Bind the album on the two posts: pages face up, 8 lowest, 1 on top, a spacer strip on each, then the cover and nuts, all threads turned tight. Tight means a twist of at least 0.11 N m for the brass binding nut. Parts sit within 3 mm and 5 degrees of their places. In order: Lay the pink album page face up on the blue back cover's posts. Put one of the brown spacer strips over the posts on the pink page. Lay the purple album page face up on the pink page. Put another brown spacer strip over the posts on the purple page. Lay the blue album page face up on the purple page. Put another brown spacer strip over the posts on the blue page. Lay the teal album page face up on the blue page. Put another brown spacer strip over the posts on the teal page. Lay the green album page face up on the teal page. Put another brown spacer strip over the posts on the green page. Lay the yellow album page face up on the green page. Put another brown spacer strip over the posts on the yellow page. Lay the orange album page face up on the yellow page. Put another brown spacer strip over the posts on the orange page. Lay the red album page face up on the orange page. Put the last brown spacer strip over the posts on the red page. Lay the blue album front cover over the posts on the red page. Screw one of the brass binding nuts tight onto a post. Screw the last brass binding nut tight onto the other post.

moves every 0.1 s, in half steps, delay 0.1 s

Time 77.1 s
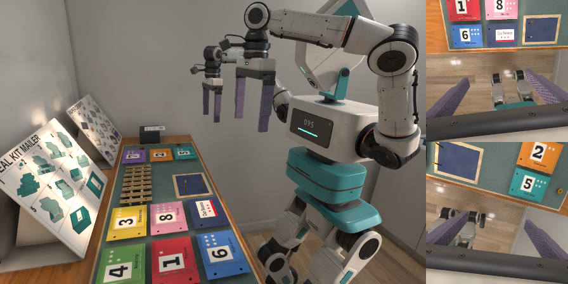C520 R500571519500600500465500594128e553508572 L527548419500600500465500593128e595497392

hold
B500500497
B501500490
B502500479
R500500502 B502500469
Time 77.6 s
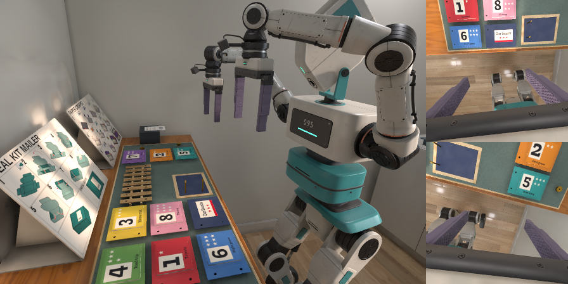C520 R500571521500600500467500594128e554508573 L526548421500600500466500594128e594497392

L500500502 B503500459
R502500502 L500500502 B504500451
B505500443
B505500436
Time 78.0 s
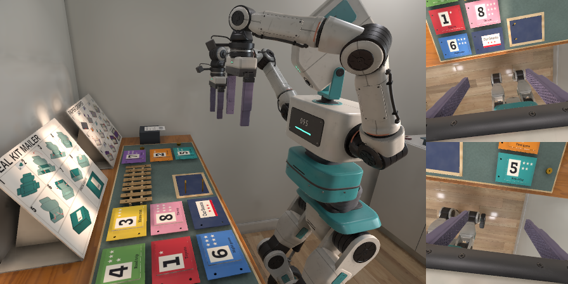C520 R505571535500600500477500597128e565508580 L519548432500600500477500597128e583497396

L500500502 B505499431
R502500502 B505499427
B506500424
B506500422
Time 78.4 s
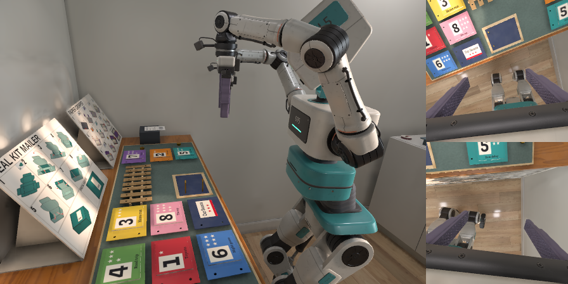C520 R520571560500600500501500600128e586508589 L509548457500600500501500600128e564497405

B506499422
B506499424
B506500427
B505500431
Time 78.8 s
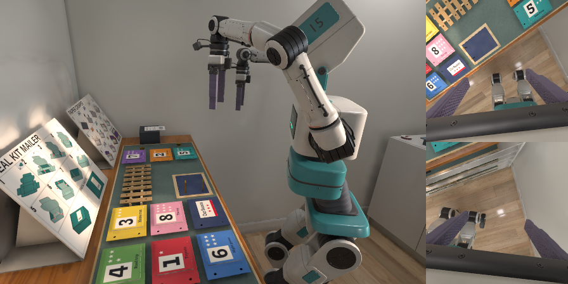C520 R538571579500600500522500598128e611509594 L505548481500600500522500598128e546497420

B505500436
B504500443
R498500500 B504500450
B503500459
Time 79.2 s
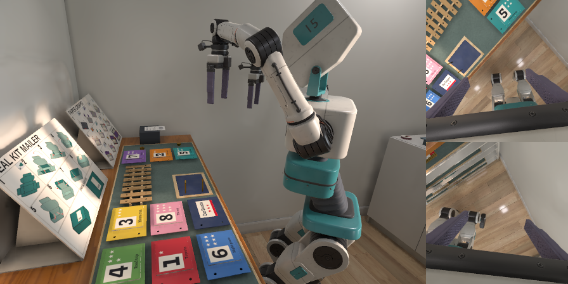C520 R560571594500600500543500590128e633509593 L507548505500600500543500590128e535497436

B502500469
L500500498 B502499479
B501500489
R496500499 L498500498 B504500497
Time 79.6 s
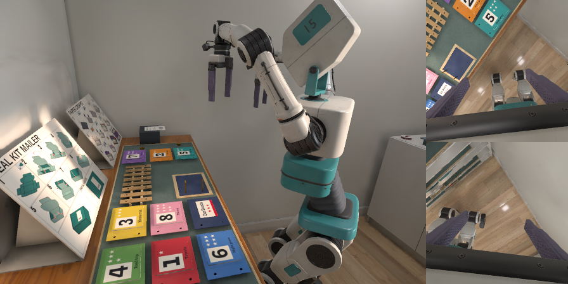C520 R569571599500600500551500586128e643508591 L509548515500600500551500586128e530497444

B516500500
R498500500 B532500500
B544500500
B551500500
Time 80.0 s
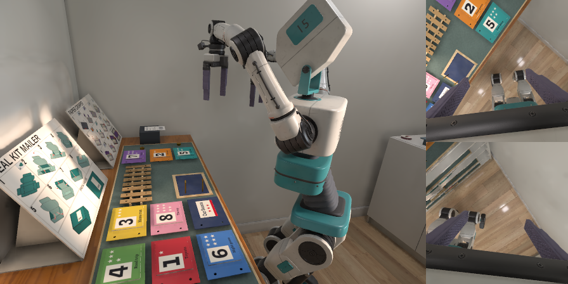C520 R561570603500600500551500586128e638508594 L501548519500600500551500586128e524497448

B550500500
B543500499
L502498500 B530500499
B514500500
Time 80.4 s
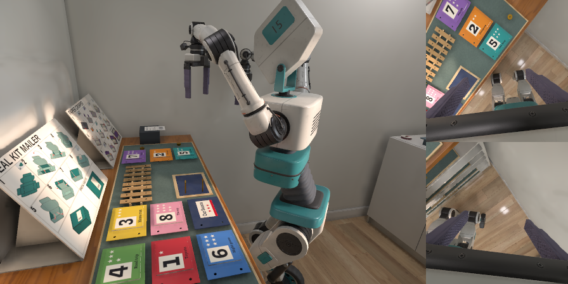C520 R543571614500600500551500586128e619508605 L482548530500600500551500586128e505497459

B502500505
B499500514
B501500526
R496502501 L496502499 B503500537
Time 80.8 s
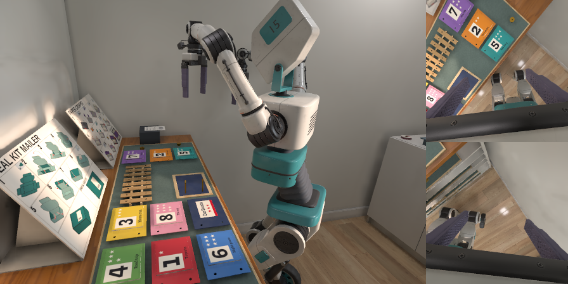C520 R539570614500600500548500588128e614508607 L481548528500600500548500588128e503497460

R496502499 L496502497 B505500547
B506500556
R498500498 B506500564
B506501569
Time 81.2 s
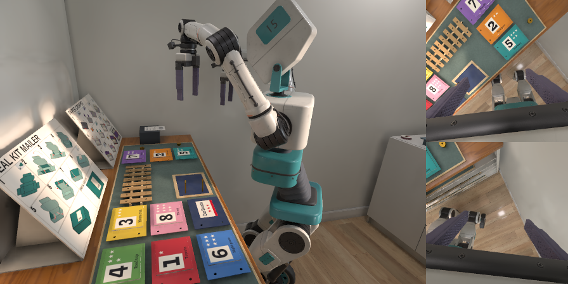C520 R518571606500600500534500594128e596508611 L474548512500600500534500594128e507497449

L500500498 B507501573
B507500576
R498500500 B507500576
B507501574
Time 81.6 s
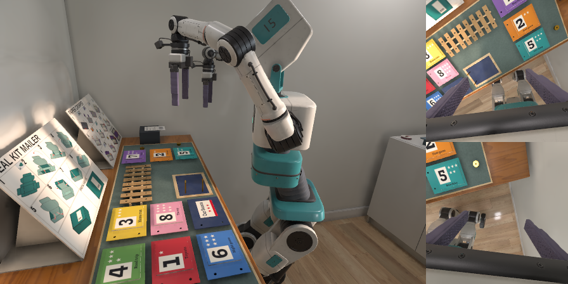C520 R491571589500600500512500599128e567508612 L470548488500600500512500599128e516497433

B506501571
B506500566
B505500559
B505500551
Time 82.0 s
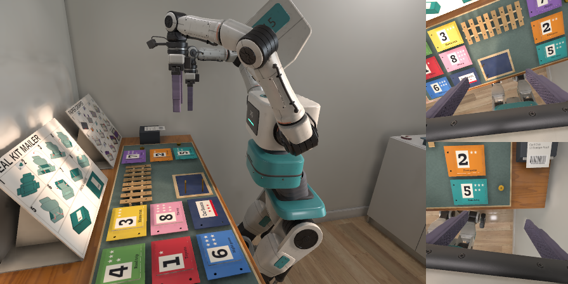C520 R470571568500600500491500600128e538508606 L471548464500600500490500600128e528497421

R502500502 B504500542
L500500502 B503500531
B502500520
hold
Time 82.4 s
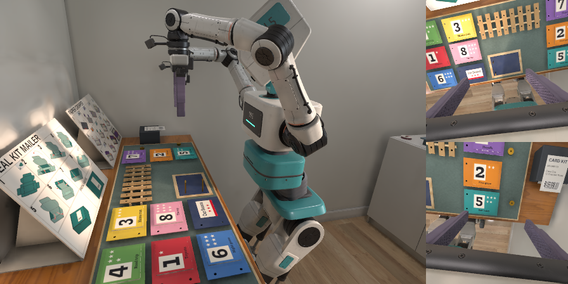C520 R461571555500600500479500598128e522508600 L474548452500600500479500598128e537497415

R502500502
L500500502
hold
hold
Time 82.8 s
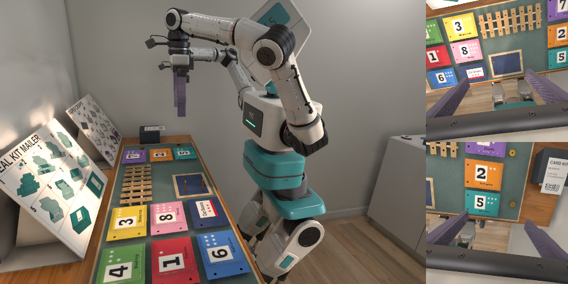C520 R461571555500600500478500598128e521508599 L474548452500600500478500598128e537497415

hold
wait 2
R502500502500502500500
R503500507498506500500
R504500511494512499500
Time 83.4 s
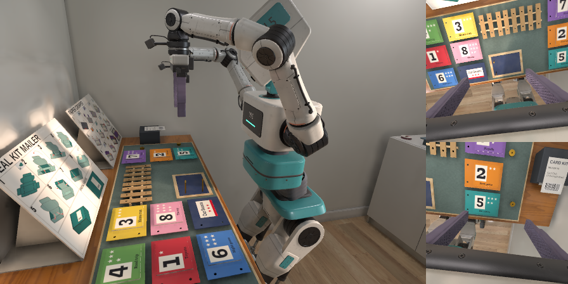C520 R461571555500600500480500598128e521508599 L474548452500600500478500598128e537497415

R508500515492516497500
R511500520492520497500
R513502522490526497500
R515502522489530494500e515530535
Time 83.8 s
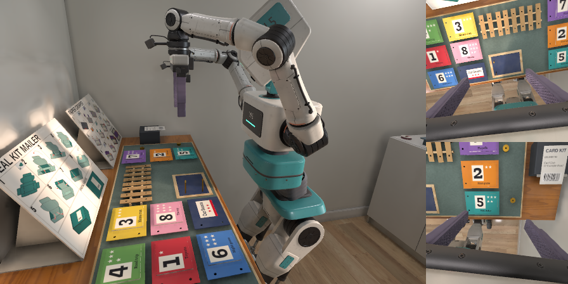C520 R463571558501600494493506600128e524511603 L474548452500600500478500598128e537497415

R517504523485532492500
R517506523483534491500
R519506521481538491500
R518508517479540489500e520554540
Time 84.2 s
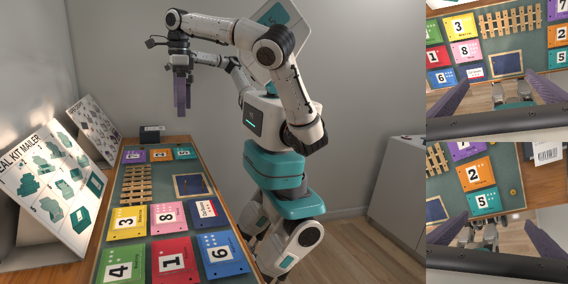C520 R467572563504598481520518596128e528518611 L474548452500600500478500598128e537497415

R514508514477540488500e512562538
R508508511476540486500e512570538
R503504505472538488500
R496502497470538487500
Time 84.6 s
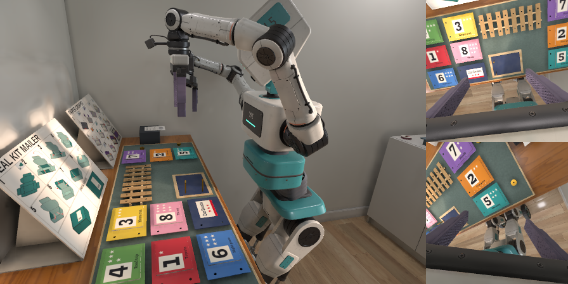C520 R469573566504592461550532581128e532532620 L474548452500600500478500598128e537497415

R489498490468536487500
R482494485466534485500
R477490478464532484500
R472484469462528482500
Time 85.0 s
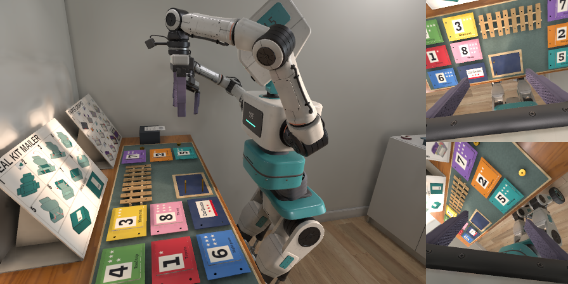C520 R467573564500581441570542557128e532550625 L474548452500600500478500598128e537497415

R470480459461524480500e457588487
R469474451463520478500e441600475
R469466439463514476500e429588461
R470458429463510474500e428570453
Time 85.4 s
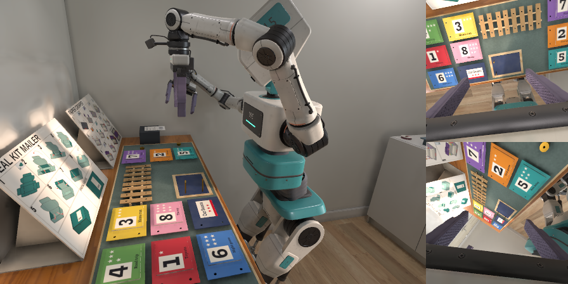C520 R460567554497558419587542527128e522571623 L474548452500600500478500598128e537497415

R474448421466504472500e422558441
R477438413470500473500e417542433
R480430406472496473500e413526422
R481428398478492472500e414510414
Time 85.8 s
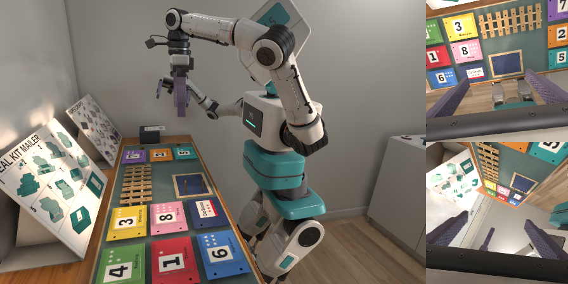C520 R454555536506536407595528517128e505583610 L474548452500600500478500598128e537497415

R483434386486488474500e415492406
R484454370496486475500e420478401
R479490357512486477500e431466398
R479532359527486484500e444456404
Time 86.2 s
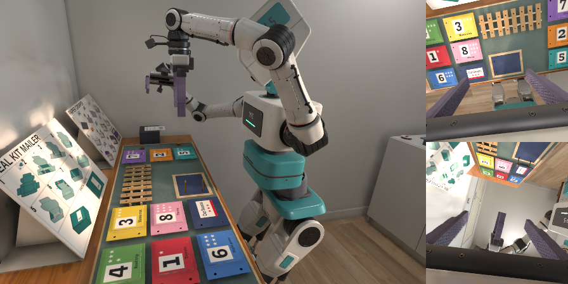C520 R450543509522527406596509525128e485582589 L474548452500600500478500598128e537497415

R481566376533490493500e460458421
R481586398538494500500e474464435
R482594418542494502500e479460438
R484596435542496504500e484462445
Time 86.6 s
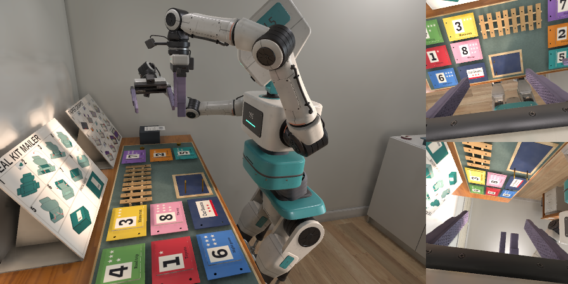C520 R446557483532550419594495534128e475572570 L474548452500600500478500598128e537497415

R483594451543498509500e489464450
R481588467543498511500e491460450
R479578481543498513500e496460449
R475570492540500514500e499462455
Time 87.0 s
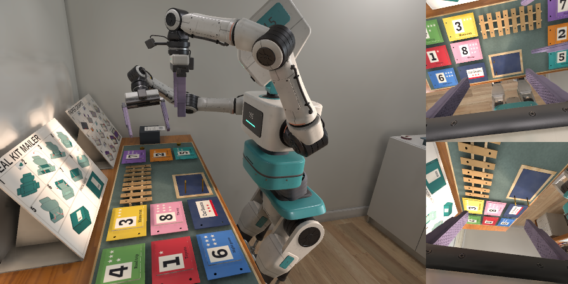C520 R443577473530575441593489534128e472563557 L474548452500600500478500598128e537497415

R474560500538500516500e502464460
R472548510538502518500e502464460
R471536516536502518500e505464464
R470528522532504517500e505468468
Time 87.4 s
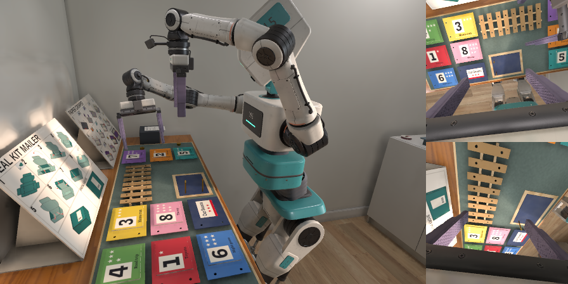C520 R437589473520592466595491531128e473555547 L474548452500600500478500598128e537497415

R470520524530504517500e507474471
R470512524526502514500e507476469
R472506522522502514500e508476477
R476504523520504513500
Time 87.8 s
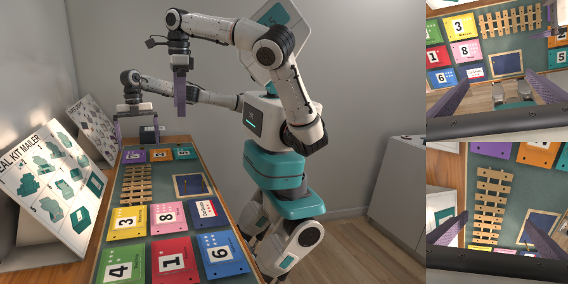C520 R431593478510598485596495528128e474548540 L474548452500600500478500598128e537497415

R481500519517504511500
R483496516513502508500
R488496512509502505500
R493498507506500503500
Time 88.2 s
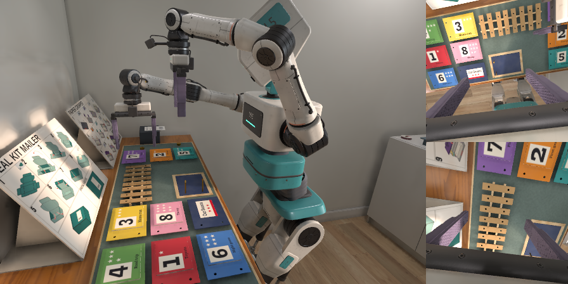C520 R426593482502600497597499525128e475545536 L474548452500600500478500598128e537497415

R495500503502500502500
hold
hold
hold
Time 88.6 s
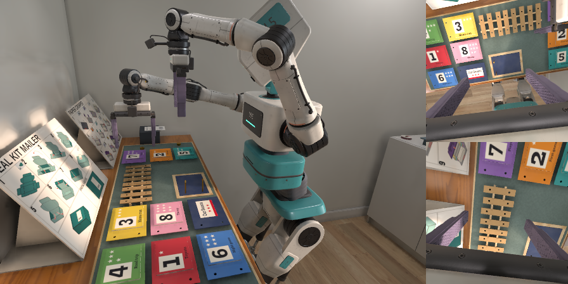C520 R425593483500600500597500524128e476545536 L474548452500600500478500598128e537497415

L500502498500494500500
L499508496500482500500
L498518488500458500500e502502486
L499528480500434500468e501504478
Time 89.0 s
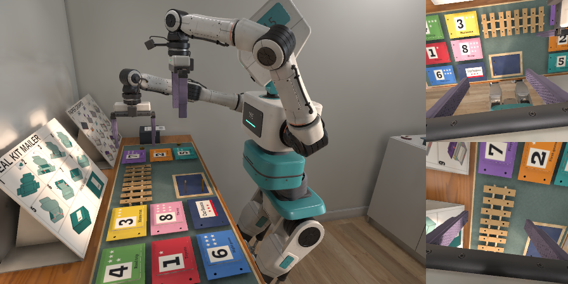C520 R425593483500600500597500524128e476545536 L474549451500600500472500596128e537497415

R500500500 L496538473500414500500e499510469
L496546471500400500500e497514465
L496550471500396500500e498516463
L496550471500396500500e496520463
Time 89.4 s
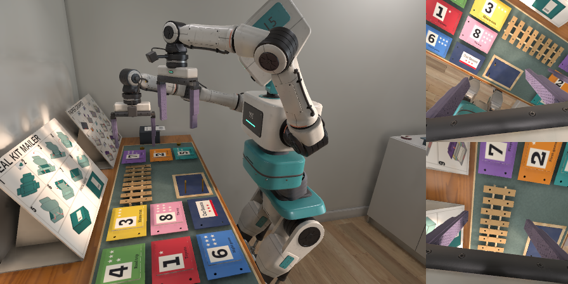C520 R425593483500600500597500524128e476545536 L473558445500600500415500553116e537499408

L497548469500394500500e495520465
L495548469500394500500e495522465
L494548471500396500500e497520467
L496550471500396500500e499520469
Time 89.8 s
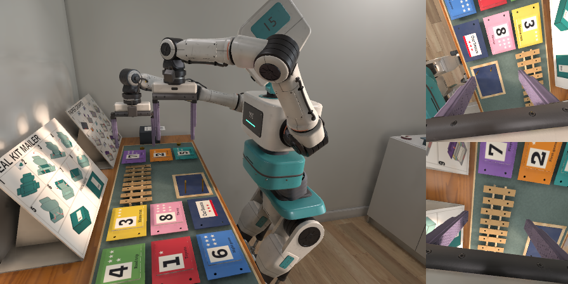C520 R425593483500600499597500524128e476545536 L472569438500600500403500476096e536504400

L497548469500394500500e499522469
L497548469500394500500e497524469
L496548471500394500500e495528469
L496550471500394500500e496528471
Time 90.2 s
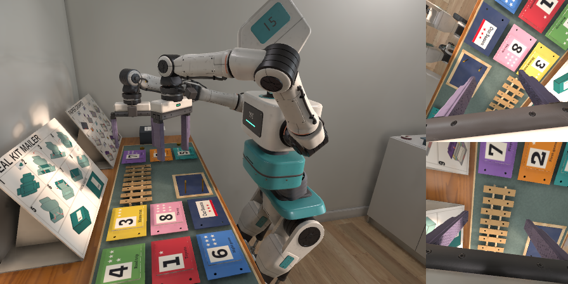C520 R425593483500600499597500524128e476545536 L471580432501600500450501413096e536508394

L497550469500396500500e498526473
L495548469500396502500e496528471
L497548469498394500500e494532471
L496548471500394500500e496530475
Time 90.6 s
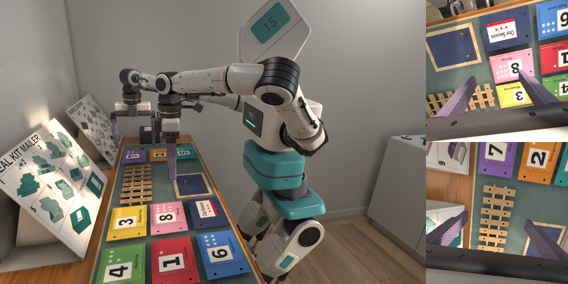C520 R425593483500600499597500525128e476545536 L470591425500600500528500404096e535515387

L494550471500394500500e498530475
L497550469500396500500e496536475
L497548469500396500500e497532477
L496546471500396500500e497530481
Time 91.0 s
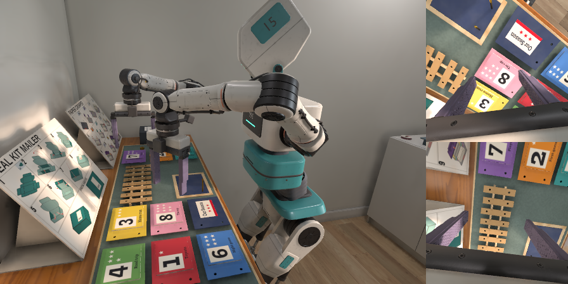C520 R425593483500600500597500524128e476545536 L470603418500600500589500454096e534522381

L496540475498406500500e498526484
L497534477498422500500e498528484
L498520486500450500500
L499510494500474500500
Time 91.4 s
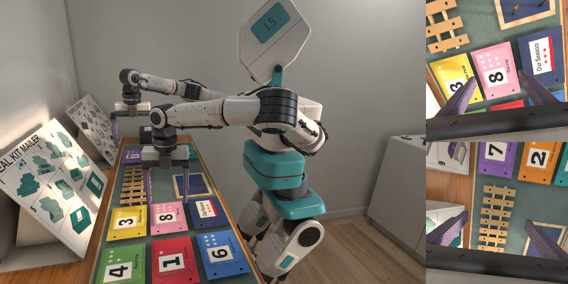C520 R425593483500600499597500524128e476545536 L469610413500600500599500513096e533529378

hold
L500500500500498500500
hold
hold
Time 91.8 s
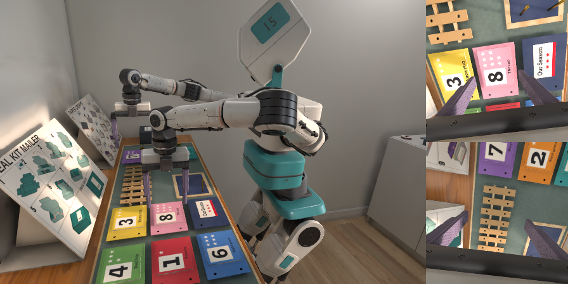C520 R425593483500600500597500524128e476545536 L469611413500600500597500525096e533529377

L500508500
L500518500
L502528500
L500534500
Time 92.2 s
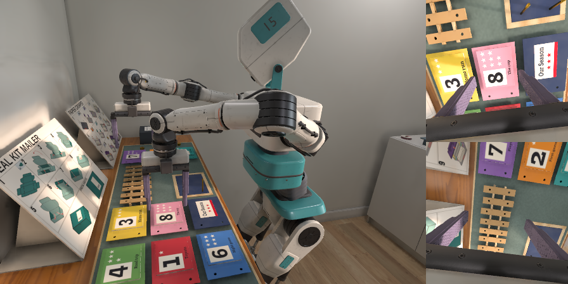C520 R425593483500600500597500524128e476545536 L469614413500600500597500525096e533530377

L500534500
L500528500
L500518500
L500510500
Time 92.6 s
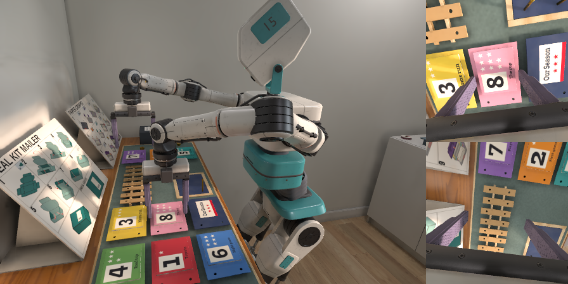C520 R425593483500600500597500525128e476545536 L469621413500600500597500525096e532533377

hold
L500502500
L500500500500500502484
hold
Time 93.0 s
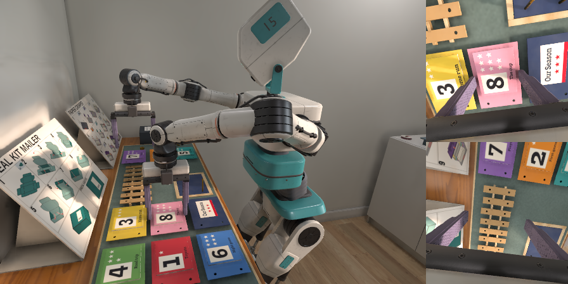C520 R425593483500600500597500525128e476545536 L469622413500600500597500524096e531533376

hold
hold
L500500500
hold
L500500500500500500494
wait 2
L500490500
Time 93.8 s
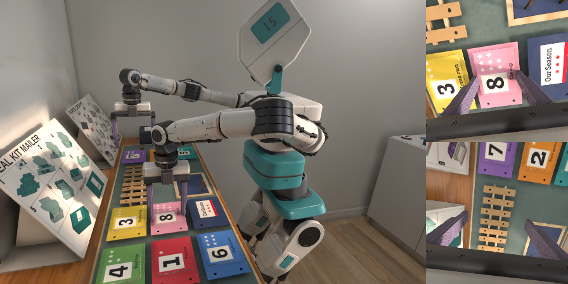C520 R425593483500600500597500524128e476545536 L469622413499600500597501524084e532533376

L500478500
L501454506
L503438519
L509442546
